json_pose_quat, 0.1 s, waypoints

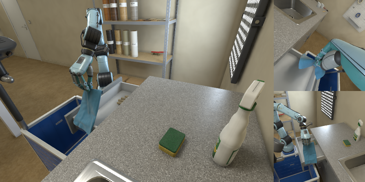R -130 -232 254, 0 0 -100, -100 0 0, 0, tips 20 48 148, 25 63 150, 4 57 149, -15 57 145, -33 60 130. Camera -535 -755 594, 74 42 -52, 47 -88 -4
{"arm": {"position": [-0.130, -0.232, 0.254], "rotation": [0.002, 0.707, -0.707, 0.000], "gripper": 0.000, "thumb": [0.020, 0.048, 0.148], "index": [0.025, 0.063, 0.150], "middle": [0.004, 0.057, 0.149], "ring": [-0.015, 0.057, 0.145], "little": [-0.033, 0.060, 0.130]}}

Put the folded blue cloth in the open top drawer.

{"arm": {"position": [-0.073, -0.232, 0.196], "rotation": [0.000, 0.711, -0.704, 0.003], "gripper": 0.001, "thumb": [0.023, 0.084, 0.129], "index": [0.023, 0.039, 0.140], "middle": [0.006, 0.046, 0.143], "ring": [-0.015, 0.058, 0.145]}}
